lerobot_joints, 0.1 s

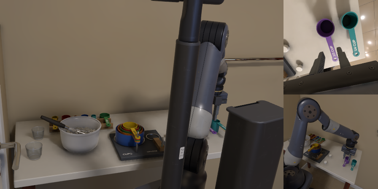R joints 53 28 87 0 65 -40, 320 -348 941, -1 1 -100, -23 -97 -1, 34. Torso joints 445. Base. Camera -577 593 1491, 79 -51 -35, -52 -85 7
{"j1.pos": 53.3, "j2.pos": 28.2, "j3.pos": 87.1, "j4.pos": -0.1, "j5.pos": 65.3, "j6.pos": -39.8, "grip.pos": 31, "t1.pos": 444.9, "forward.pos": 0.0, "left.pos": 0.0, "turn_left.pos": 0.0}

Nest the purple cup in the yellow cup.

{"j1.pos": 53.6, "j2.pos": 29.7, "j3.pos": 88.6, "j4.pos": 0.2, "j5.pos": 62.0, "j6.pos": -39.7, "grip.pos": 27, "t1.pos": 444.8, "forward.pos": 0.0, "left.pos": 0.0, "turn_left.pos": 0.0}
